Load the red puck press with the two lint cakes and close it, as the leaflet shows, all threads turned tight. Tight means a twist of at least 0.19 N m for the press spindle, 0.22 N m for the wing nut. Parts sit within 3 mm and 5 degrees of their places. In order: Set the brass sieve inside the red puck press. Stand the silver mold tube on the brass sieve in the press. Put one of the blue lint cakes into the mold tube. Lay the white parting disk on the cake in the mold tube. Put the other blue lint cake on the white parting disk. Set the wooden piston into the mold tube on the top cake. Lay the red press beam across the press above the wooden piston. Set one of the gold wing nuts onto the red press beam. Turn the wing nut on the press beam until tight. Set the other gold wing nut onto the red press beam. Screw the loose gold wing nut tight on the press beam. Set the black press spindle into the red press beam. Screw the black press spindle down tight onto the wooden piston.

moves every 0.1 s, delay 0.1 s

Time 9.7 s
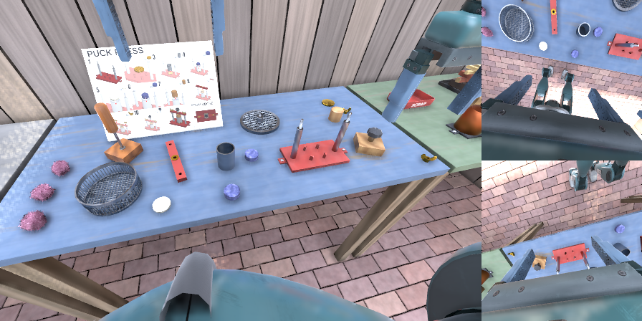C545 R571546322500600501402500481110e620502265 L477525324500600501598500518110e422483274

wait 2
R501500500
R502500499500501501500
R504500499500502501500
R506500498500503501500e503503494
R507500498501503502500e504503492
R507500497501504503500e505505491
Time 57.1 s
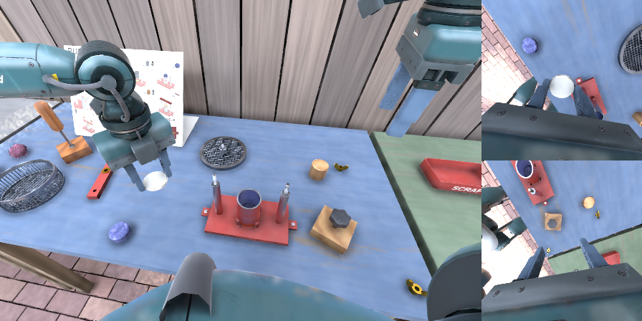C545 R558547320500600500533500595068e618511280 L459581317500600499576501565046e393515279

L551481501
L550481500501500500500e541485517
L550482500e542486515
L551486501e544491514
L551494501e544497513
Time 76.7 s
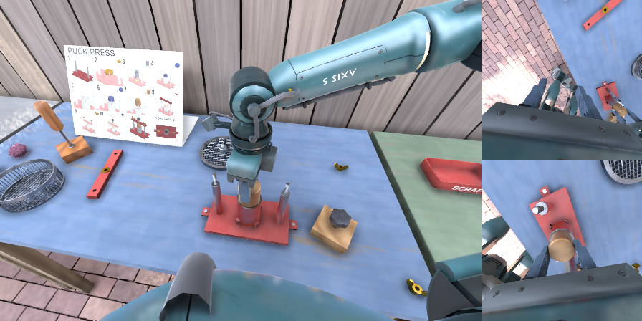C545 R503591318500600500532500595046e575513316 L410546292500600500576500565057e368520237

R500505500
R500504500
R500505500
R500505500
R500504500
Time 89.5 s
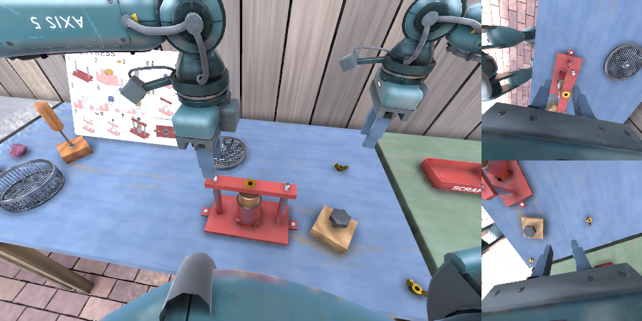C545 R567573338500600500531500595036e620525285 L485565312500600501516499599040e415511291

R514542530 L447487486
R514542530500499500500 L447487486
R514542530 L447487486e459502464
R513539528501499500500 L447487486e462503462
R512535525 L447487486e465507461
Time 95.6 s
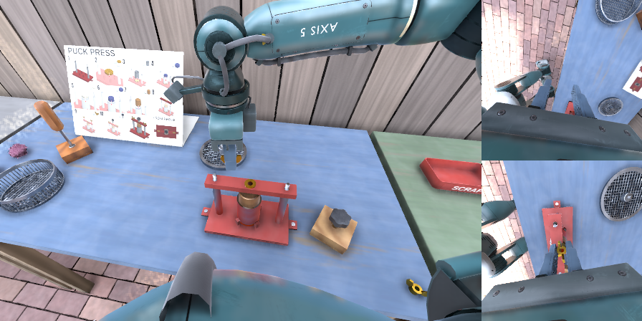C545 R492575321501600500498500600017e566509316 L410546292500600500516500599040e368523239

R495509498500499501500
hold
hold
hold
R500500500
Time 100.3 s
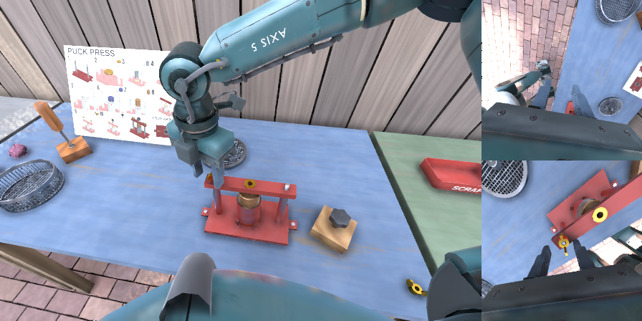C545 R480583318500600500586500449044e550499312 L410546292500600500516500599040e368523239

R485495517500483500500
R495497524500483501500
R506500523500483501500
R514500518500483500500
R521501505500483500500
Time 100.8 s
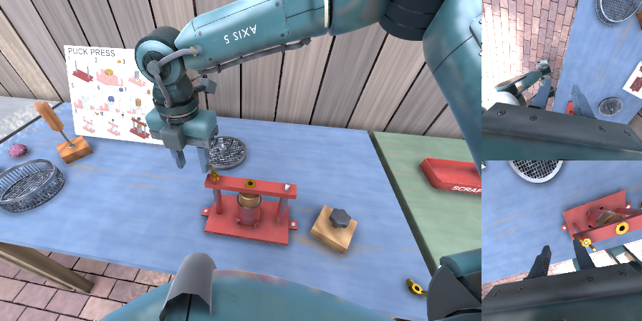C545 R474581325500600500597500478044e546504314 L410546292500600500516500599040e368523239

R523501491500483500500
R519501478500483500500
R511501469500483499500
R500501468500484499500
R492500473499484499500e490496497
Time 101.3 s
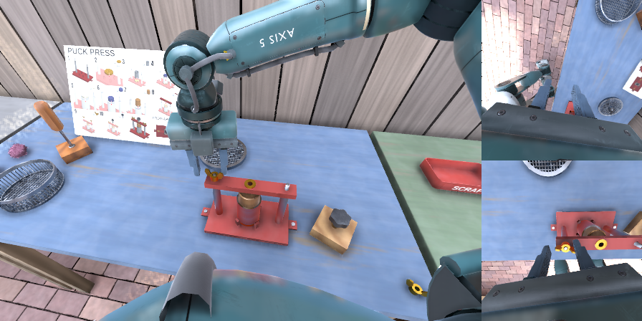C545 R483581320500600500600500509044e555504315 L410546292500600500516500599040e368523238

R483500484499483500500
R478500495500483500500
R478500509500483500500
R483500521499483500500
R495500524499484500500
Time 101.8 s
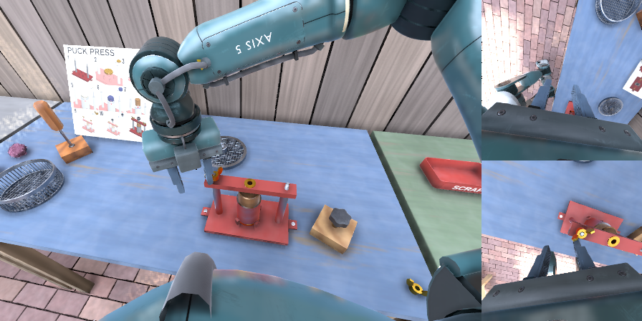C545 R475581314500600500592500539044e547504315 L410546292500600500516500599040e368523239

R507500521500484501500
R518500512500483501500
R525501503500483500500
R528501490500483500500
R526501478500483500500
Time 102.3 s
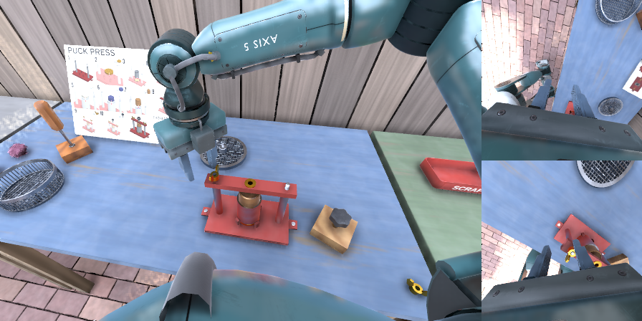C545 R480581322500600500576500565044e553509317 L410546292500600500516500599040e368523239

R516500472500483499500
R503500473500484499500
R490501480500484499500e488497500
R483501488499483500500e481498500
R477500500499483500500e479504502
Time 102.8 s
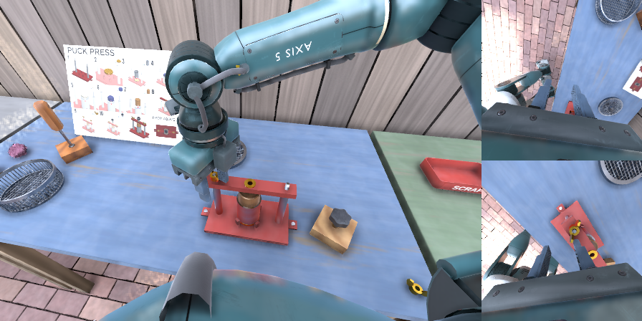C545 R485581310500600501552499585044e558507316 L410546292500600500516500599040e368523239

R476500511499483500500
R485500519500483500500
R499500523500483500500
R513500520500483501500
R523500514500483501500
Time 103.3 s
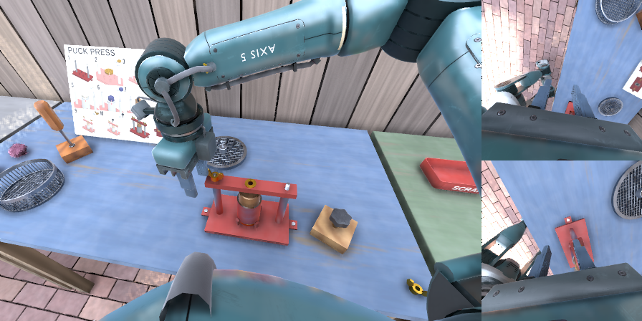C545 R478581315501600500523500597043e551511318 L410546292500600500516500599040e368523239

R530500504500484500500
R533500495500484499500
R527501485500483499500
R515501478500483500500
R499501478500483499500
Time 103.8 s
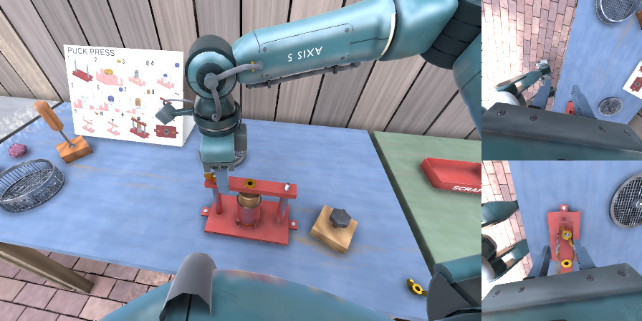C545 R491581316500600500493500600044e565513318 L410546292500600500516500599040e368523238

R487500482500483499500
R478500490499484500500e477499502
R476500499499484500500
R481500511499483500500
R490500522499483500500
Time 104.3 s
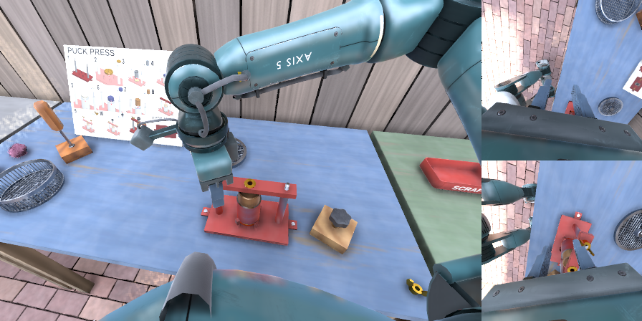C545 R485581309500600500463500593044e558513319 L410546292500600500516500599040e368523239

R504500527500483501500
R516500526500483501500
R524500518500483500500
R526500509500485500500
R517501502500491500500
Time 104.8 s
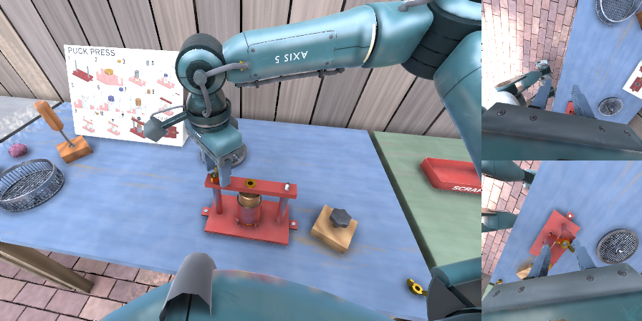C545 R488582320500600500436500577044e563517320 L410546292500600500516500599040e368523239

R507500500
hold
R500500500500500499500
hold
R499500499
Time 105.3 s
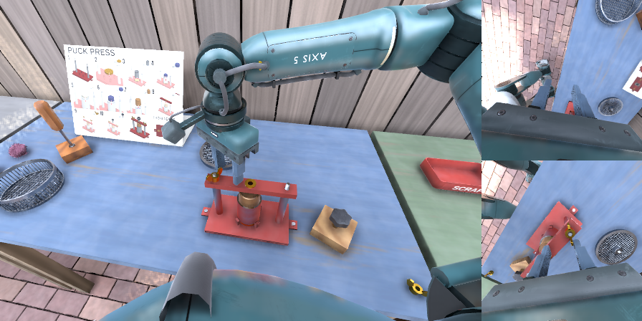C545 R492582321500600500430500571044e567518319 L410546292500600500516500599040e368523239

R492502499
R484504499500500500494
R482506500
R485507500500503500467
R492505500501521500500e491496500
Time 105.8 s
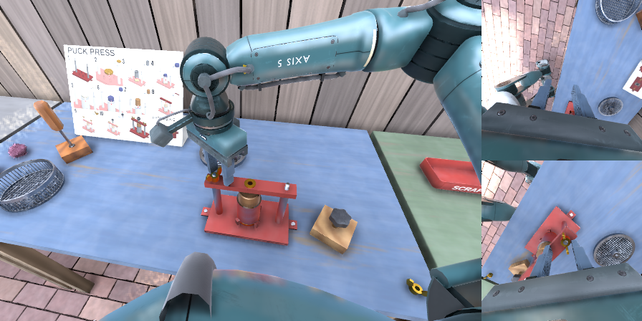C545 R487583320500600500430500571038e562518320 L410546292500600500516500599040e368523239

R497502500501541501500e496491498
R500500500501551501500
R501500500501552500500
R501500500501552500500
R501500500501551500500
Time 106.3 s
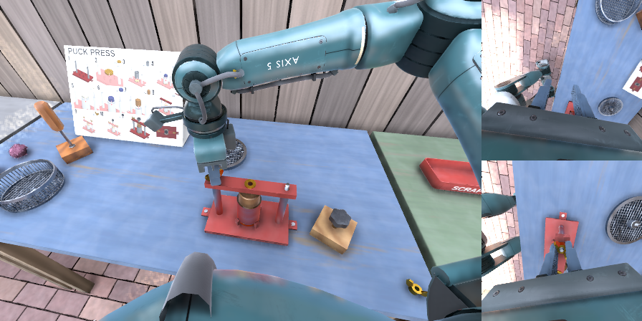C545 R485585320500600500490500599016e559516320 L410546292500600500516500599040e368523239

R501500500501543500504
R501500500501534500500e498490496
R500500500501530500500
R500500500501528500500
R500500501500518500500
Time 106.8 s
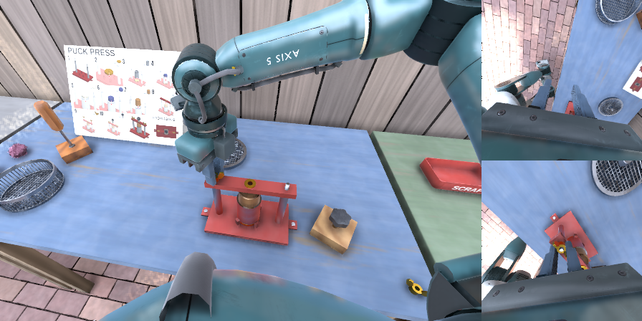C545 R485585320500600500558500581017e558511318 L410546292500600500516500599040e368523239

R500500501500508500500
R500500500501503500500
hold
hold
R500500500501502500517
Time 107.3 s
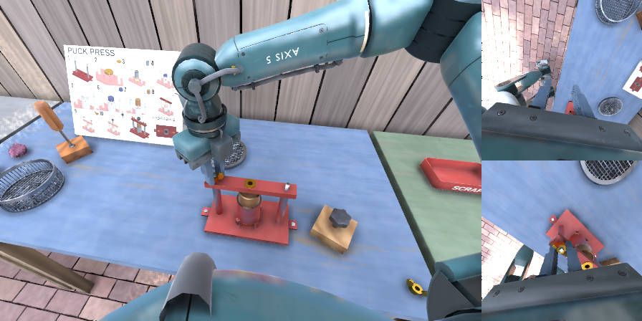C545 R485585320500600499570501572017e558511318 L410546292500600500516500599040e368523239

hold
hold
hold
R500499500
R500493500
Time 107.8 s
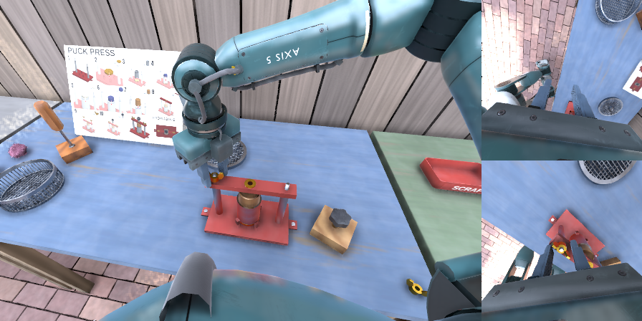C545 R485585320500600500571500571034e558510318 L410546292500600500516500599040e368523239

R500486500
R500477500
R500473500500500500503
R500477500
R500484500
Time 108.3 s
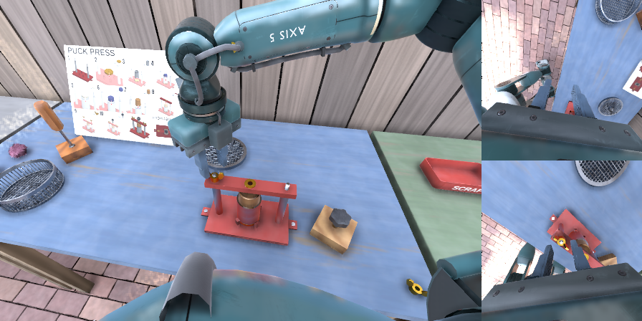C545 R485576320500600500571500570037e559507316 L410546292500600500516500599040e368523239

R500492500
hold
hold
R500500500
B499500499
B495497491
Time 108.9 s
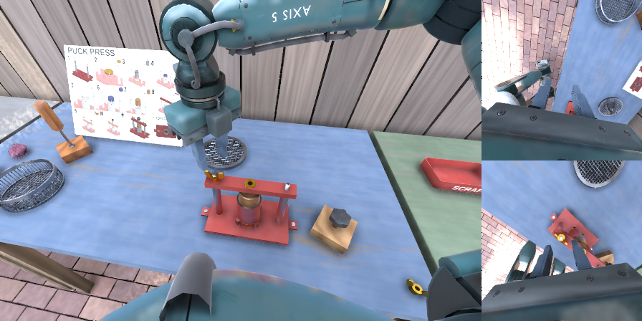C545 R485572320500600500571500570037e559505315 L410546292500600500516500599040e368523239

B487491475
B477485458
B469481445
B463478435
B462478432
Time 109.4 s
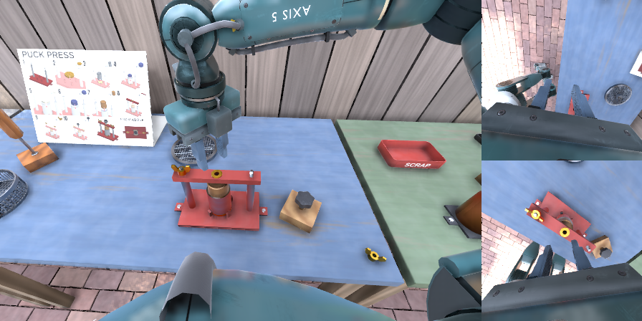C545 R485572320500600500571500570037e555505318 L410546292500600499516500599040e366523237

B464479436
B469481444
B476485457
B486491474
B495497490
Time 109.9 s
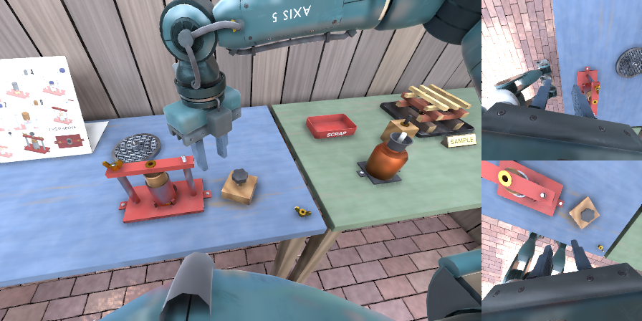C545 R485571320500600500571500570037e557505317 L410546292500600500516500599040e366523238

hold
hold
hold
hold
hold
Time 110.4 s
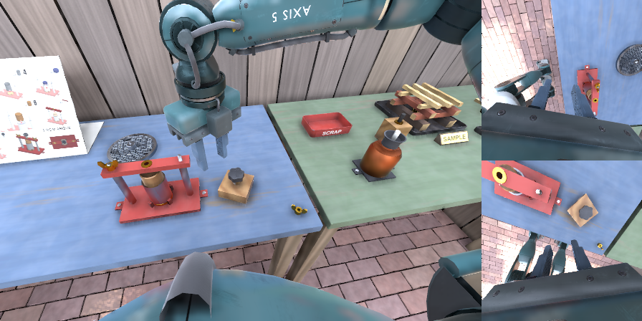C545 R485572320500600500571500570037e559505315 L410546292500600500516500599040e368523239

hold
R507505500500499500500
R516511500500497500500
R527519501500494500500
R535525502500493500500
R541529502499492500500
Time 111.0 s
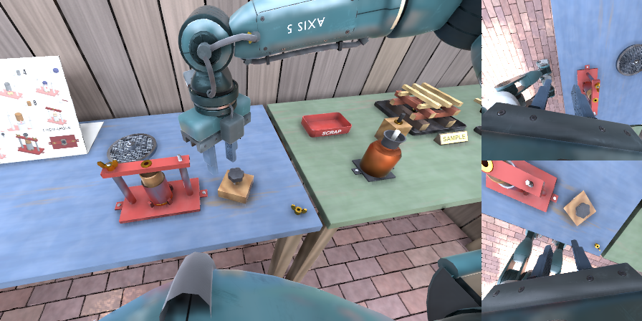C545 R491576321500600500568500574037e565507316 L410546292500600500516500599040e368523239

R544530501499491500500
R543531501500491500500
R544531501500491500500e538516490
R544531501500491500500
R543530501500491500500
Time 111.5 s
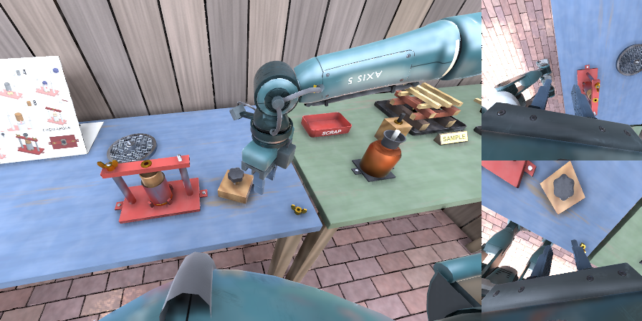C545 R514592321500600500555500583037e586517313 L410546292500600500516500599040e368523239

R541529501499492500500
R537526502500492500500
R528520501500494499500
R518512500500496499500
R508506500
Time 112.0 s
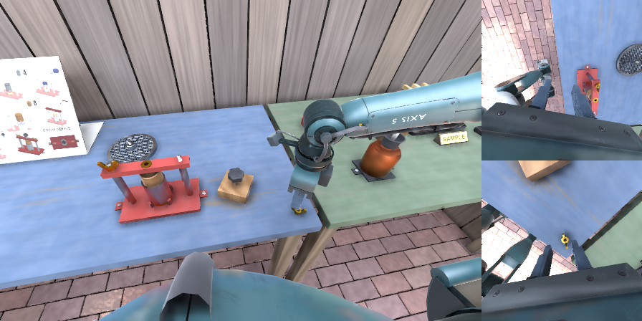C545 R534607322500600500543500591037e603526305 L410546292500600500516500599040e368523238

hold
hold
hold
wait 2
R500499501
hold
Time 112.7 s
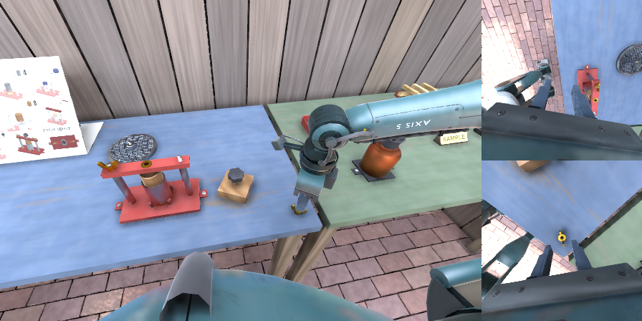C545 R536608322500600500541500591037e605527304 L410546292500600500516500599040e368523239

hold
hold
R499509501
R499517501500499500500
R500523500e496506505
R500524500
